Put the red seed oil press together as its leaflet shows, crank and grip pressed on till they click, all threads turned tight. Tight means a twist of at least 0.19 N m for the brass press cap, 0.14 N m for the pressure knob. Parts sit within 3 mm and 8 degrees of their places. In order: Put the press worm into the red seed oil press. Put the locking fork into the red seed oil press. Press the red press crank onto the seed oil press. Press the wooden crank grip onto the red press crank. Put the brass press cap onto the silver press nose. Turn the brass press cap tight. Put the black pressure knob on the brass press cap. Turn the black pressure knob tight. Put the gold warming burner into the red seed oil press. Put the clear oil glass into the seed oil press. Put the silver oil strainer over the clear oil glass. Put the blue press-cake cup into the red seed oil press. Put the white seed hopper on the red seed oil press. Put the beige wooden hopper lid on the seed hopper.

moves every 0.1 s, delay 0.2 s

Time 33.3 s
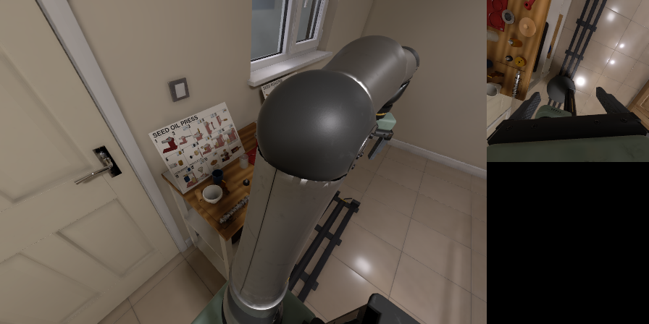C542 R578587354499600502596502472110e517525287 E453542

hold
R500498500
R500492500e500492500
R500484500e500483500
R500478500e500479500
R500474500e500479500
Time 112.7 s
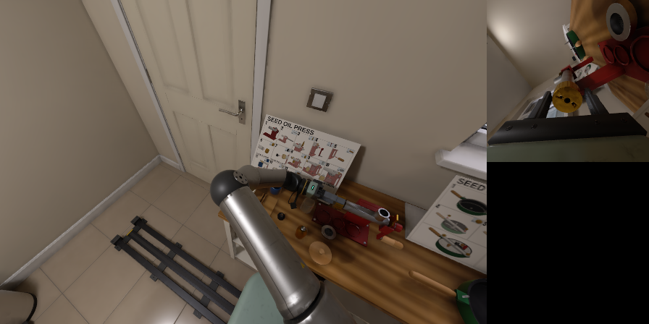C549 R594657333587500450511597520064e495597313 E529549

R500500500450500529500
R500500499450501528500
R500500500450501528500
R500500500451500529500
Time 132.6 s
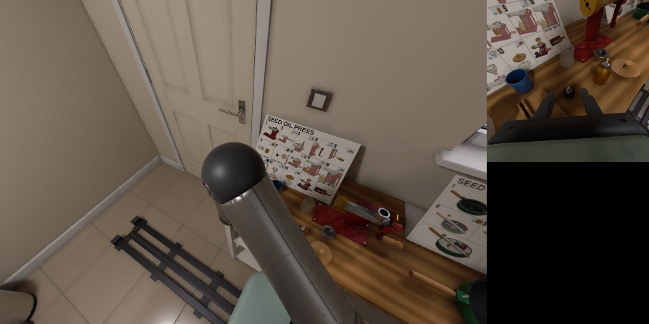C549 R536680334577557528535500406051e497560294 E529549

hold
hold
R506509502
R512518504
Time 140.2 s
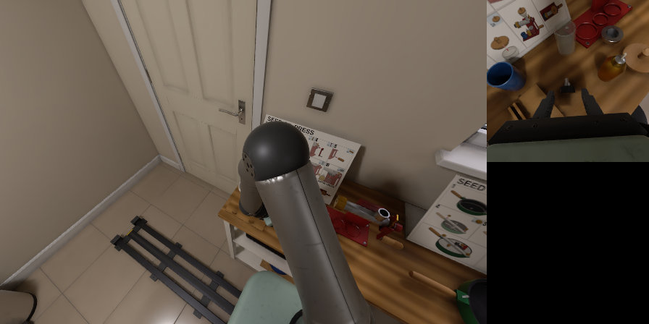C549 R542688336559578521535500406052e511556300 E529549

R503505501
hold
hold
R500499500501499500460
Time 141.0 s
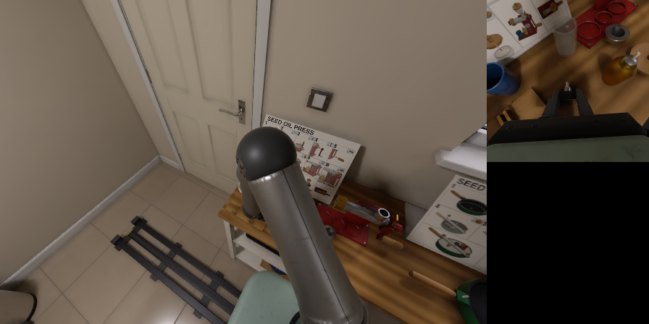C549 R544691336559578523536500407030e510558302 E529549

hold
R500489500500501500500
R503478500501503500500
R513472502505509502500
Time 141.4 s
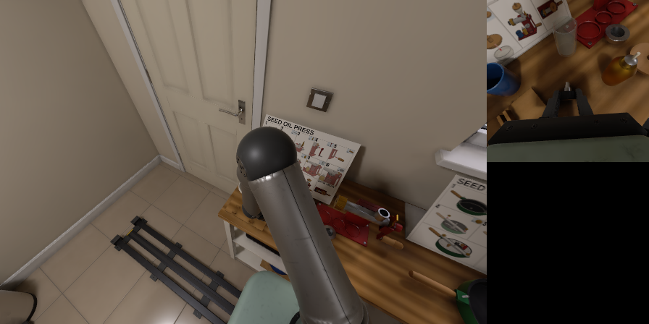C549 R544690336559578522535500406030e512556301 E529549

R524471504510516503500
R531473505513521503500
R533475505514523503500
R533475505514523502500
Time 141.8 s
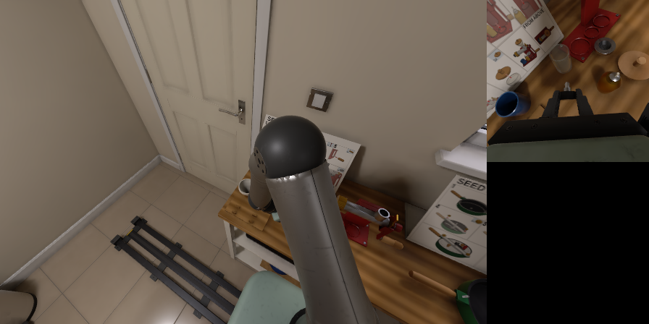C549 R553677338561577519513514402030e519547295 E529549

R534475505514523500500
R534475506514524499500
R533476505514523498500
R531478503513521498500
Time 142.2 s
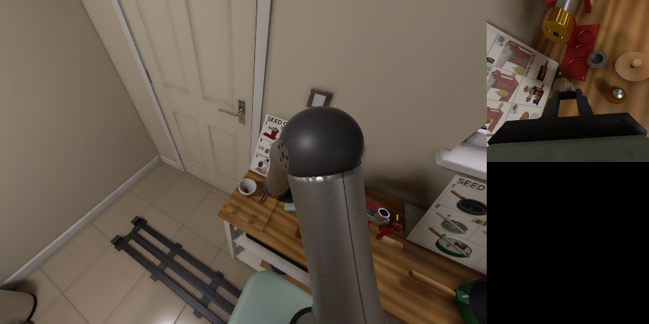C549 R568666340565575513478535409030e527542292 E529549

R528481502511518497500
R523488499506511498500
R516494496503505499500
R509498497
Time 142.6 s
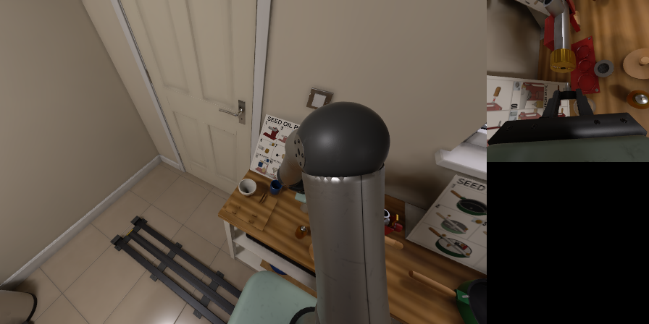C549 R580658341570571507457549424030e530540290 E529549

hold
hold
hold
hold
R503499497499499499500
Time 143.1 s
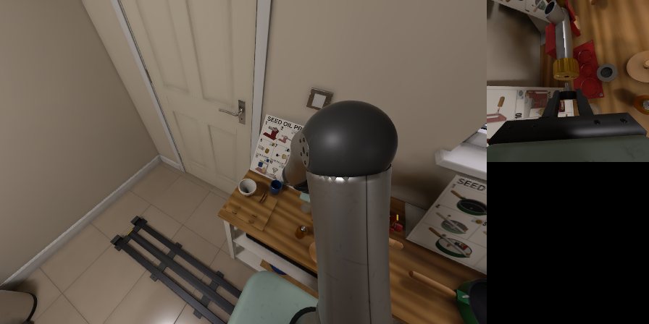C549 R582658340570571507457550425030e531539290 E529549

R506499494499498498500
R507499495
R506500497
R505500497
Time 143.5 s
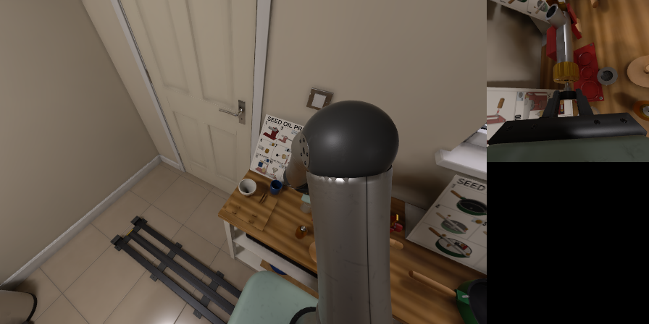C549 R584658339571570507459550424030e531539289 E529549

R505500497
R503500498
hold
hold
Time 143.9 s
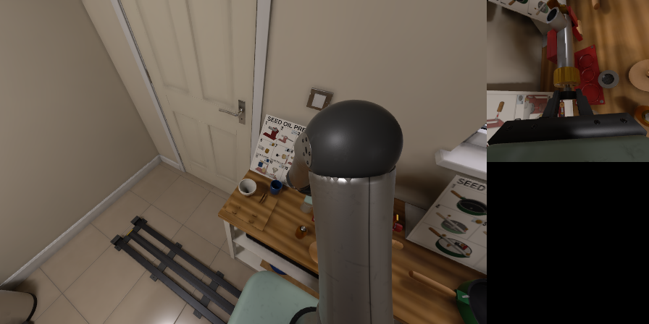C549 R586658338571570508459550424030e532539289 E529549

R501500498500500500516
hold
hold
hold
R500500501496500499500
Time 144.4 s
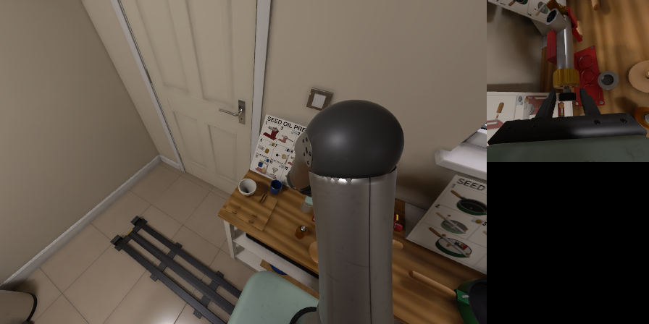C549 R586658337571570508459550424046e531539289 E529549

R499499500489499498500
R498499500481499497500
R498498500475499496500
R498498500472498495500
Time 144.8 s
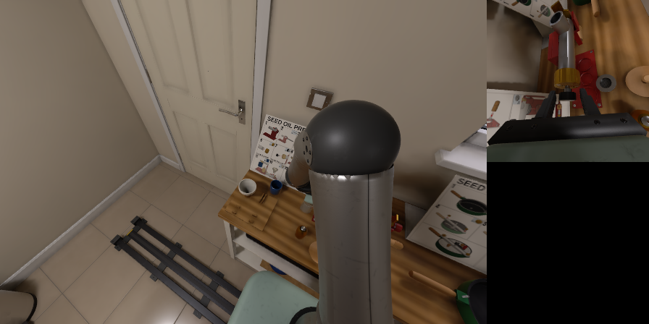C549 R586657338573568497461539416046e532541292 E529549

R498499500471498494500
R498499500470498494500
R499500501470498495500
R501500500470498495500
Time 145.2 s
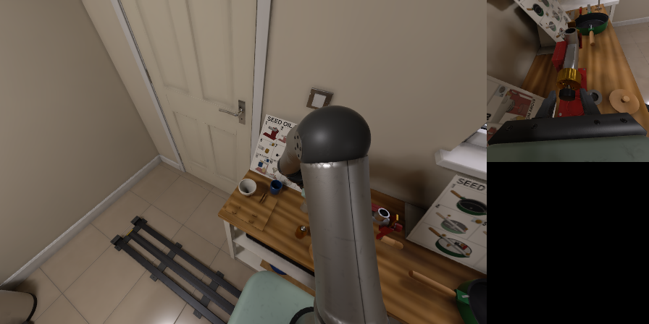C549 R585657337579554472466502406046e532550303 E529549

R501500499470498495500
R502500499471498494500
R502500499471498494500
R502500499472498495500
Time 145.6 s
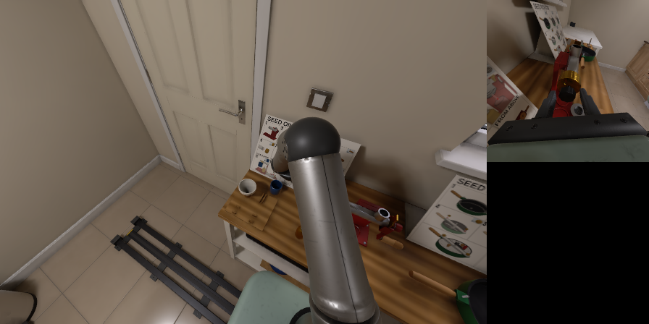C549 R585656337584531454467462414046e531563314 E529549

R503500498474498495500
R503500498478498496500
R502500499484499497500
R501500499482499504500
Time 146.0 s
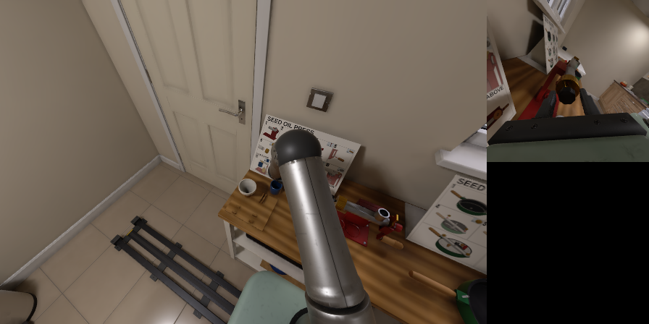C549 R587656337586505450465434433046e530575320 E529549

R501500500470499515500
R501500500461500522500
R500500500459500524500
R500500500459500524500
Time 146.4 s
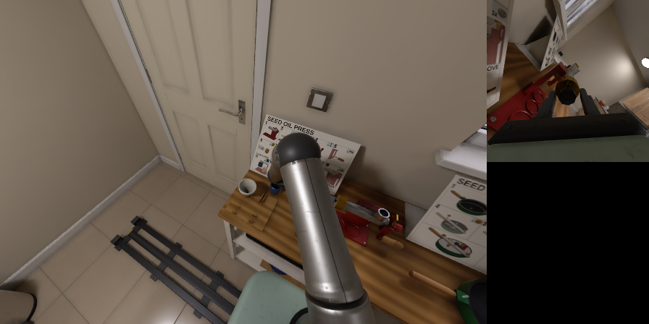C549 R587656337586500450481407468046e534578322 E529549

R500500500458500524500
R500500500458500525500e503500500
R500500500458500525500e498500500
R499500500468500519500
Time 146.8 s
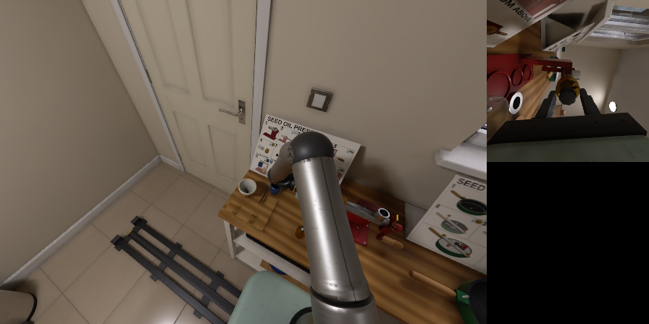C549 R587656336586500450517406530046e538577322 E529549

R501500500485500509500
hold
hold
hold
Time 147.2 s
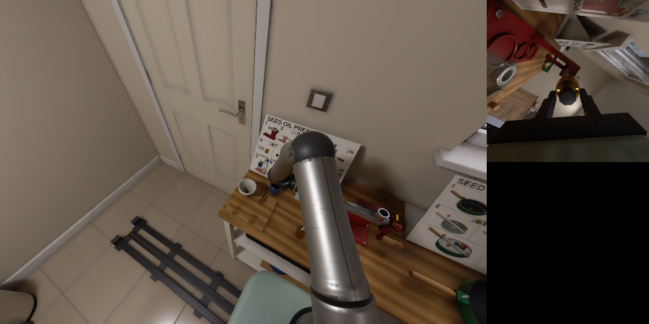C549 R587656337587500450532424556046e540577322 E529549

R500500500500500500475
hold
hold
hold
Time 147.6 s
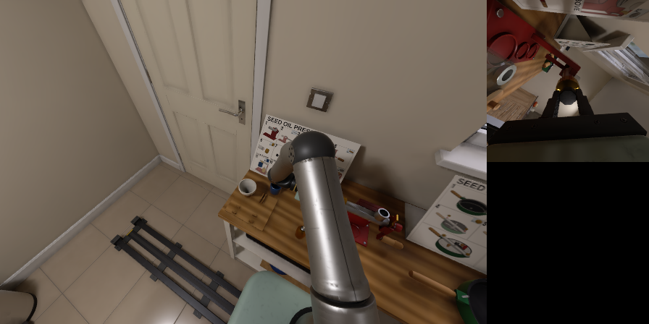C549 R587656337587500450532424556030e540577322 E529549

R500500500512500493500
R500500500531500482500
R500500500544500474500
R500500500548500472500
R500500500548500472500
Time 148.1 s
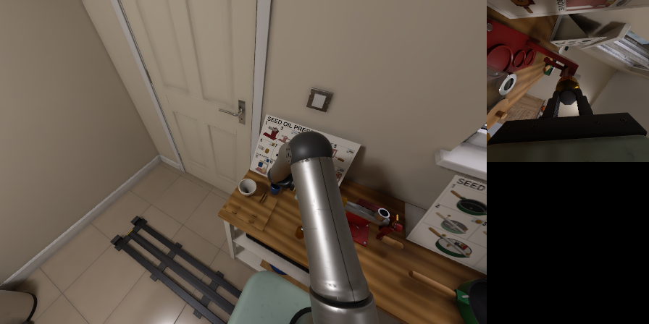C549 R587656336587500450517406529030e535577322 E529549

R500500500548500471500
R500500500548500471500
R500499500548500471500
R500499500548500471500e476507496
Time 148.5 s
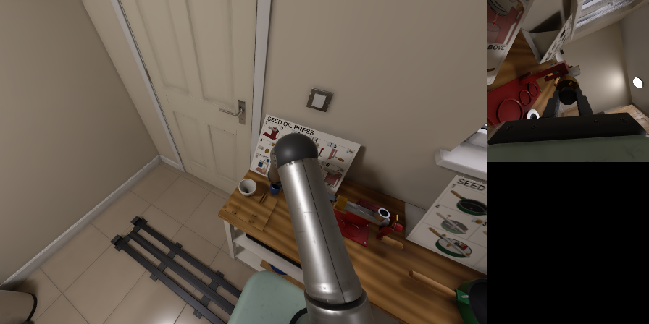C549 R587657336587500450476413457030e527578321 E529549

R500499500548501471500
R500499500548501471500
R500499500548501471500
R500499500548501471500
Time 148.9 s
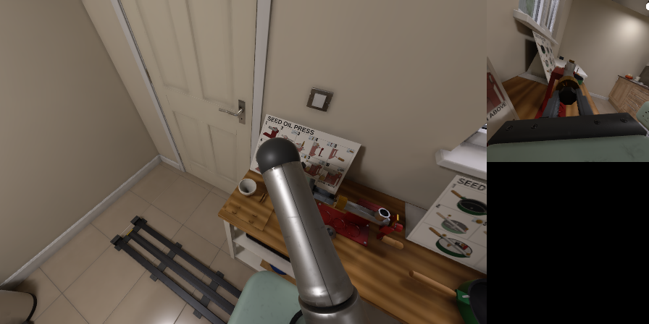C549 R587656336587500450451481415030e517581319 E529549

R500499499548501471500e475513495
R500499499548501472500
R499499499548501472500
R499499499548501471500
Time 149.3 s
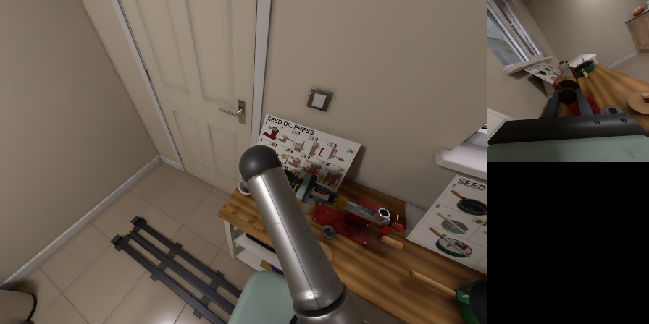C549 R587657337587500450461562432030e506586317 E529549

R499499499548501472500
R499499499548501472500e475522491
R499500499548501471500
R499500499548500472500
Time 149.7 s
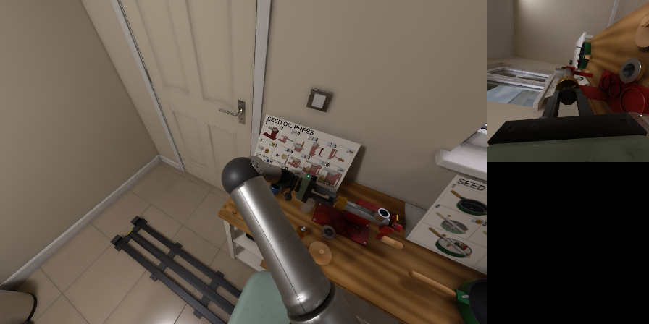C549 R587657337587500450497600496030e496595313 E529549

R499500499548500472500
R499500499548500471500
R499500499548500471500
R499501499536501478500
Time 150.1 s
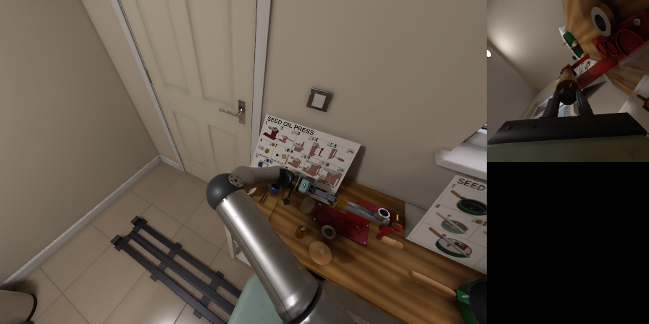C549 R587656337587500450536569563030e486607309 E529549

R500501499517500490500
hold
hold
R500501499499501500514
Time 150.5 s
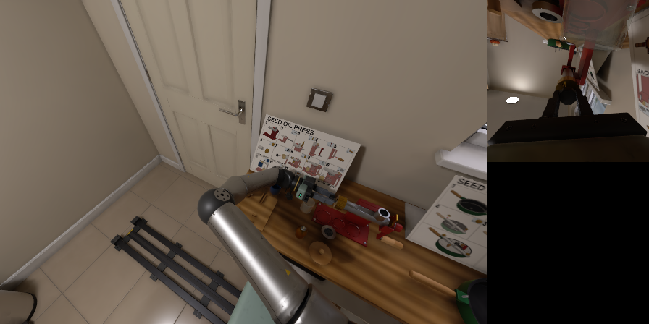C549 R587656337587500450548525584030e483613306 E529549

hold
R500500500
hold
R500500500497500502500
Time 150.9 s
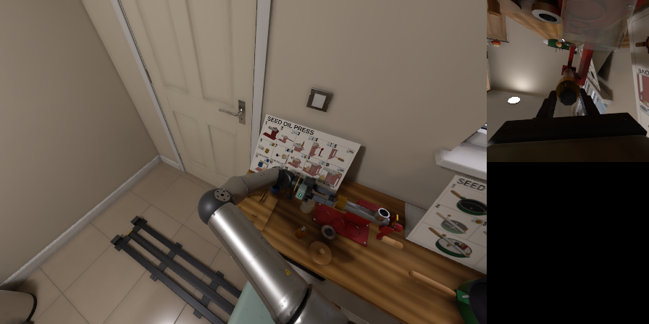C549 R587656336586500450549526583044e483614307 E529549

R500500500479500512500
R500500500460500523500
R500500500453500528500
R500500500451500529500
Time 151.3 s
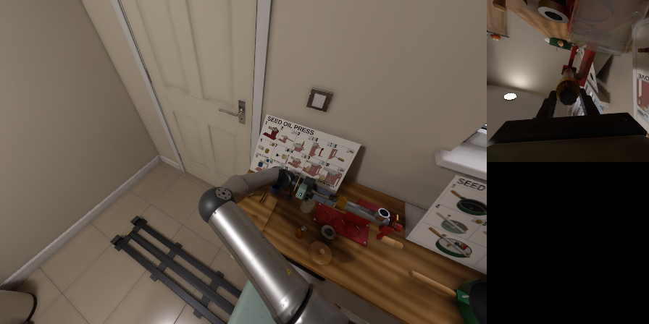C549 R587656336586499450544550575044e486607309 E529549

R500500500451500529500
R500500500451500529500e521477509
R500500500451500528500
R500500500451500528500
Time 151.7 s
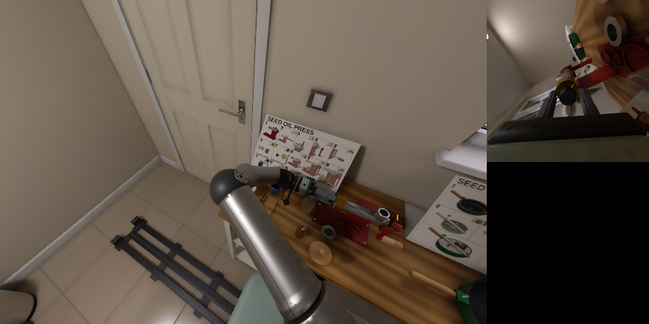C549 R587656336587500450509598516044e496595313 E529549

R501500500451501529500
R501500500451501529500
R500500500451500528500
R500500500451500528500
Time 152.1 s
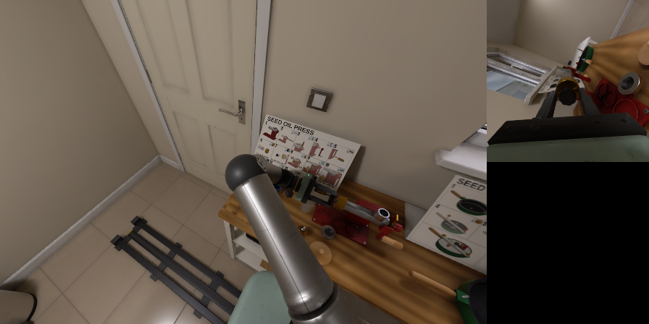C549 R587656336586500450468577445044e507586317 E529549

R500500500451500529500
R500500500451500529500
R500500499451500528500e520493504
R500500500451500528500
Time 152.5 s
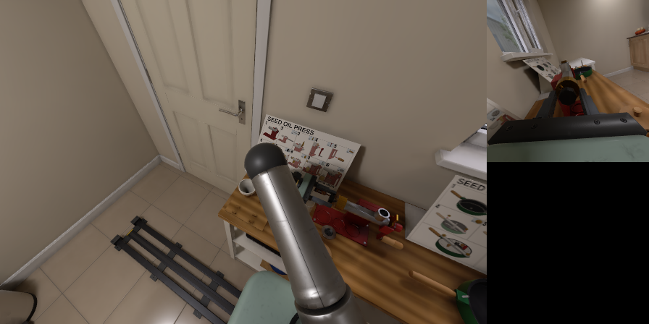C549 R587656337587500450450501413044e518581319 E529549

R500500500451501529500
R501500500451501529500
R501500500451500529500
R500500500451500529500
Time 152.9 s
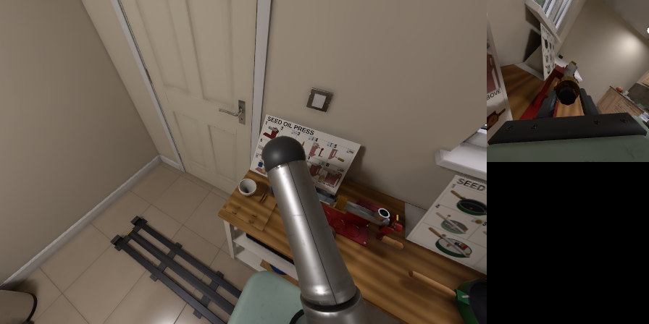C549 R587657336586500449467424444044e528579321 E529549

R500500499451500529500
R500500500451500528500
R500500500451500528500
R500501500455500527477e514500501
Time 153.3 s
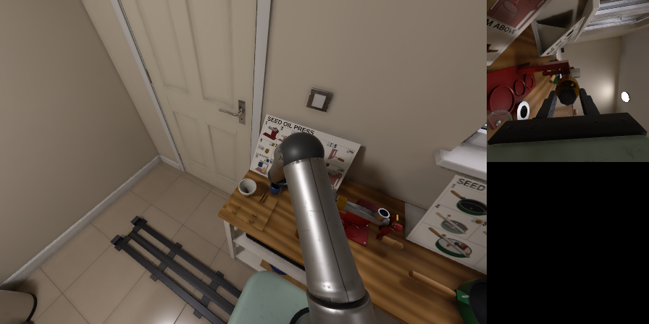C549 R587656336586500450508401514044e537577322 E529549

R501500500472500517500
R500500500490500506500
hold
R500500500504500498500
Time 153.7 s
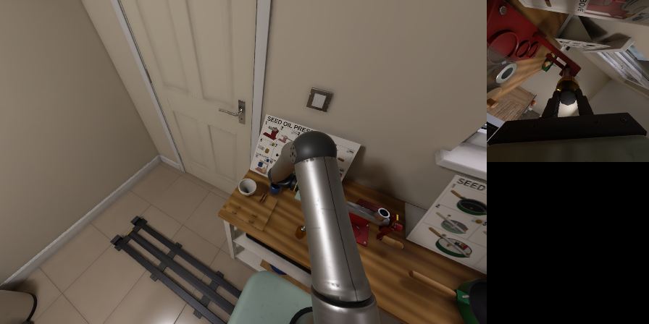C549 R587656337587500450535429561030e541577323 E529549

R500500500521500487500
R500500500540500477500
R500500500548500472500
R500500500549500471500
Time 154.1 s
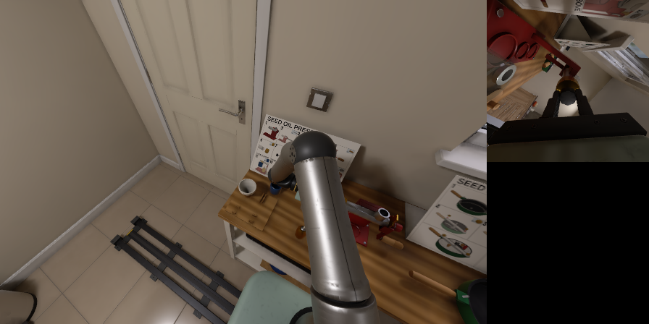C549 R587656336586500450525414544030e538577322 E529549

R500500500549500471500
R500500500549500471500
R500500500549500471500
R500500500548500471500
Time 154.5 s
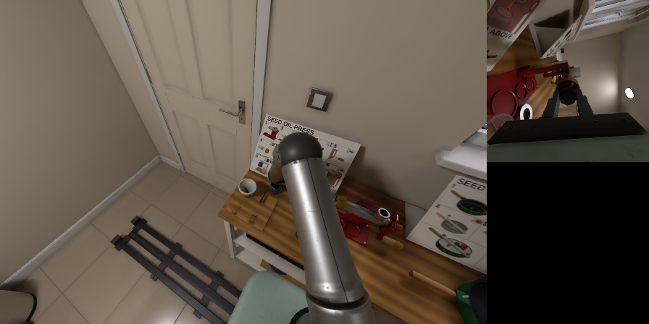C549 R587656336586500450483406471030e529578321 E529549

R500500499548500471500e475508497
R500500499549500471500
R500500499549501471500
R500500499549501471500
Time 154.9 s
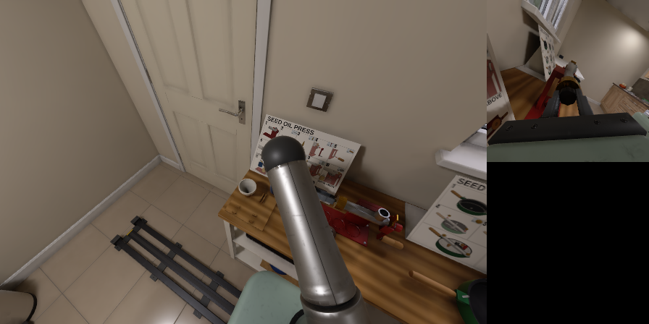C549 R587656336587500450454465419030e519580319 E529549

R500500499549501471500
R500500499549501471500
R500500499549501471500
R500500499549501471500e474518493
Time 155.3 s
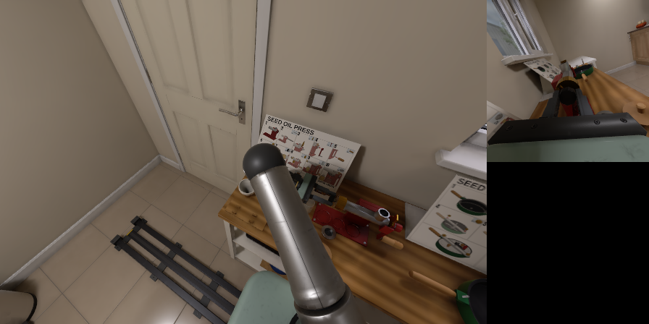C549 R587656336587500451457549424030e509585317 E529549

R500500499549501471500
R500500499549500471500
R500500499549500472500
R500500499549500472500
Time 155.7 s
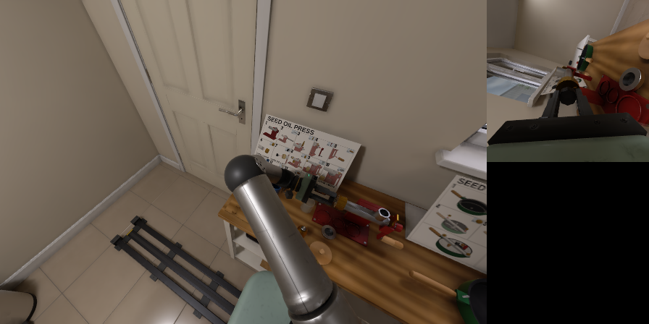C549 R587656336587500450491598484030e498593314 E529549

R500500499549500471500
R500500499549500471500
R500500499549500471500e479534489
R500500499545500473500
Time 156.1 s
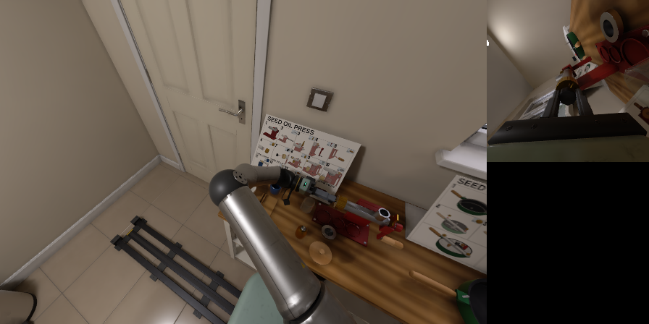C549 R587656336587500450532577555030e488603310 E529549

R500500499528500483500
hold
hold
hold
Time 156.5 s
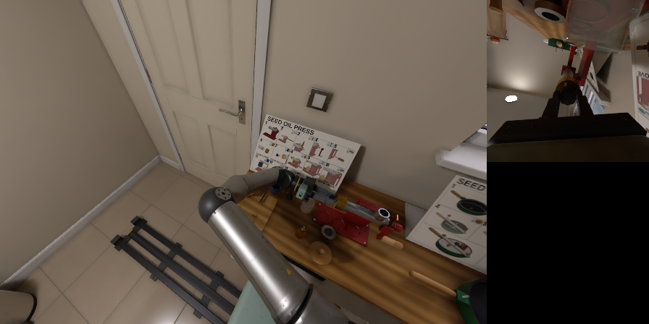C549 R587656336587500450548526584030e483613307 E529549

R500500499500501500514
hold
R500500500
hold
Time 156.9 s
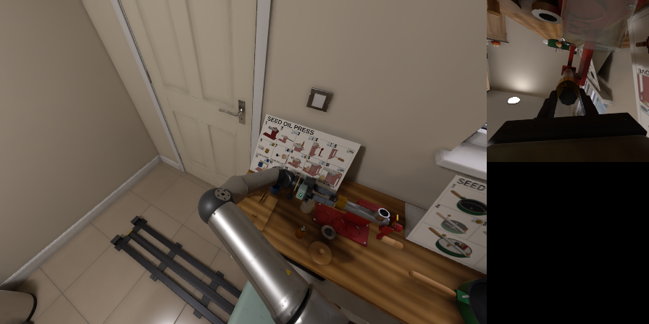C549 R587656336586500450549526583044e483613307 E529549

R500500500488500506500
R500500500469500518500
R500500500456500527500
R500500500451500529500
